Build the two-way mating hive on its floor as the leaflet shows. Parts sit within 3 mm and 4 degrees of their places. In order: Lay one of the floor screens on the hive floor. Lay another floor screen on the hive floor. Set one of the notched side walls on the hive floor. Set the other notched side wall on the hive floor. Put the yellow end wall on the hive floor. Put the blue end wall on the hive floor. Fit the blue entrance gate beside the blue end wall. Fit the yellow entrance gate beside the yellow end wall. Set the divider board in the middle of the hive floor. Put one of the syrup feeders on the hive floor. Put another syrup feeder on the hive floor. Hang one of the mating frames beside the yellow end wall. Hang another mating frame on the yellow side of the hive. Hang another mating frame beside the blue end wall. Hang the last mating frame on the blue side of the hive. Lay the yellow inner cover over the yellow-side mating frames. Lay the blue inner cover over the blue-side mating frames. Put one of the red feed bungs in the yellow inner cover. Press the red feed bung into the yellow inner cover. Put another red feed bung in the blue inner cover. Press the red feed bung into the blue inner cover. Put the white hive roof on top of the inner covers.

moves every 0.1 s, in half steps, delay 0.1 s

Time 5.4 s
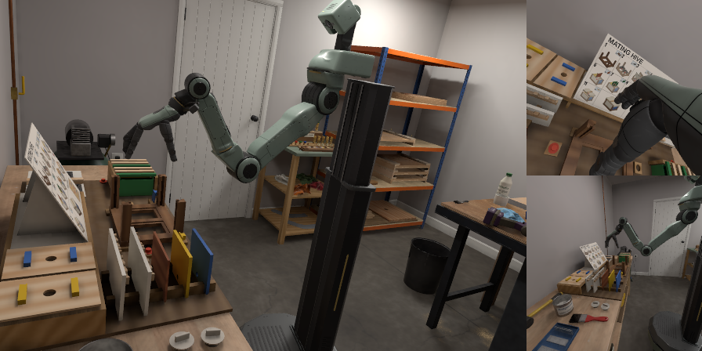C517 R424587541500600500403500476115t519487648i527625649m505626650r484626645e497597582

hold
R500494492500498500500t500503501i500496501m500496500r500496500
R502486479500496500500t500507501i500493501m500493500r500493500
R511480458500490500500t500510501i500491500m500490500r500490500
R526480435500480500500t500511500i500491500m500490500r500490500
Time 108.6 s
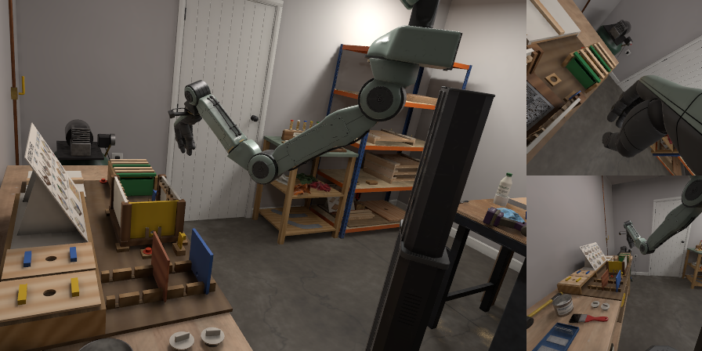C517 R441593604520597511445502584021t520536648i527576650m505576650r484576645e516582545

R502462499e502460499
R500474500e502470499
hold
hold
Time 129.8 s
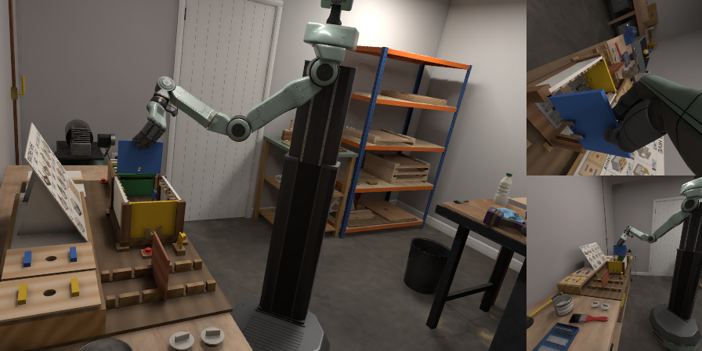C517 R398596607451583472554504416004t520543648i527567650m505565650r484560645e487575646

R501502496501498498500
R502506491500496494500r500501500
R500512494
R499516498
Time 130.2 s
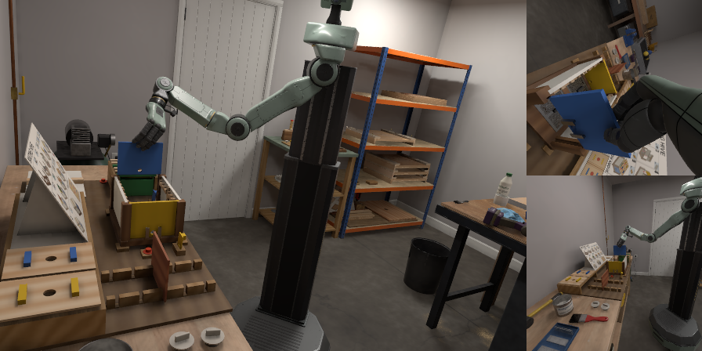C517 R398597605454584472556503417004t520543648i527567650m505565650r484560645e486574645

R502518501
R502516501r501498499
R500510500
hold
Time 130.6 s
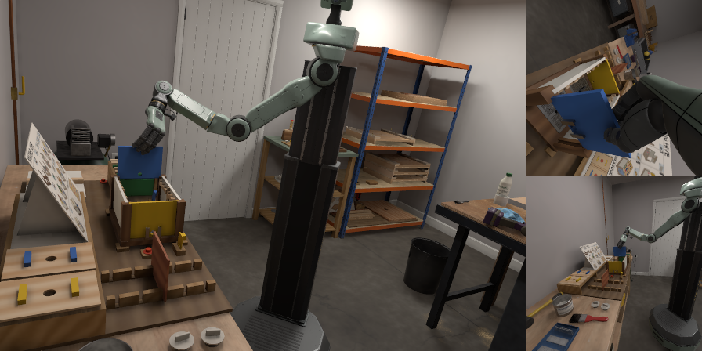C517 R399601605454584472556503417004t520543648i527567650m505565650r484560645e486574645

Rr500501500
hold
R502502501
R502518501498500501500
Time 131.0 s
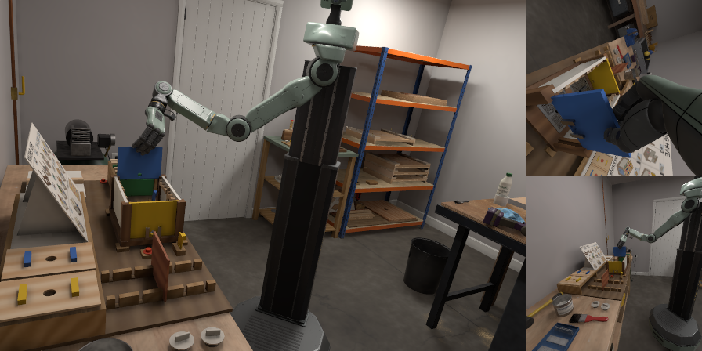C517 R398601605454584472556503417004t520543648i527567650m505565650r484560644e486574645

R501538502
R501558502
R500572500
R500580500
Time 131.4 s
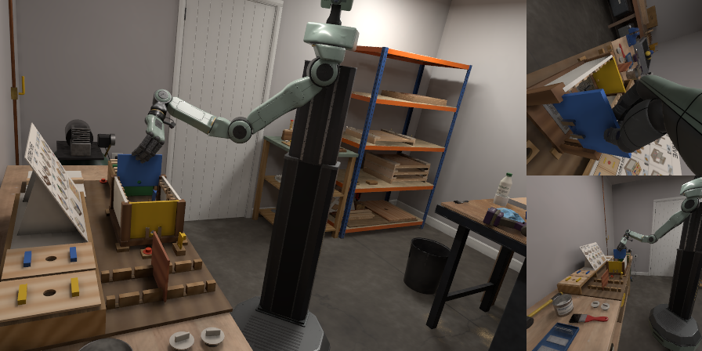C517 R399611606454584471556502417004t520543648i527567650m505565650r484560644e488576645

R500578500
R502564499501500502500
R502548499
R500532500
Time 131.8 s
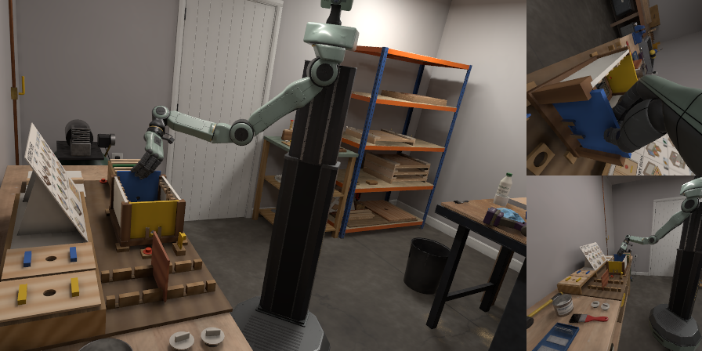C517 R399627605454584471556502417004t520543648i527567650m505565650r484560644e490578645

R500520500
R500508500
hold
hold
